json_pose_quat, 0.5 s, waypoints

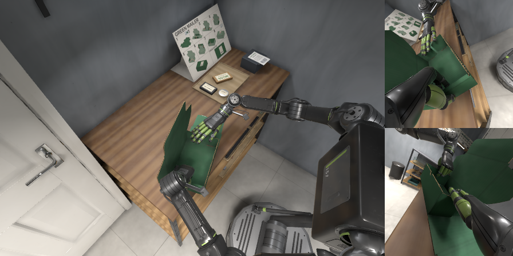R 524 -183 875, 10 42 -90, 44 80 41, 29, tips 55 104 75, 27 143 97, 4 153 102, -18 145 98, -39 123 85. L 527 77 907, -1 9 -100, -8 99 10, 3, tips 16 -33 124, 17 -51 122, 6 -49 69, -10 -43 56, -22 -41 51. Base. Camera 381 368 1770, 23 -53 -82, -92 -39 0
{"right": {"position": [0.524, -0.183, 0.875], "rotation": [0.003, -0.232, -0.948, -0.218], "gripper": 0.029, "thumb": [0.055, 0.104, 0.075], "index": [0.027, 0.143, 0.097], "middle": [0.004, 0.153, 0.102], "ring": [-0.018, 0.145, 0.098], "little": [-0.039, 0.123, 0.085]}, "left": {"position": [0.527, 0.077, 0.907], "rotation": [0.005, 0.041, -0.998, -0.048], "gripper": 0.003, "thumb": [0.016, -0.033, 0.124], "index": [0.017, -0.051, 0.122], "middle": [0.006, -0.049, 0.069], "ring": [-0.010, -0.043, 0.056], "little": [-0.022, -0.041, 0.051]}, "base": [0.000, 0.000, 0.000]}

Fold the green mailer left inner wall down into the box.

{"right": {"position": [0.524, -0.183, 0.874], "rotation": [0.005, -0.232, -0.948, -0.217], "index": [0.027, 0.144, 0.096], "little": [-0.040, 0.124, 0.082]}, "left": {"position": [0.526, 0.070, 0.910], "rotation": [0.009, 0.041, -0.993, -0.113], "gripper": 0.011, "thumb": [0.015, -0.025, 0.124], "index": [0.016, -0.059, 0.123], "middle": [0.006, -0.049, 0.070], "ring": [-0.010, -0.043, 0.057], "little": [-0.022, -0.040, 0.052]}}
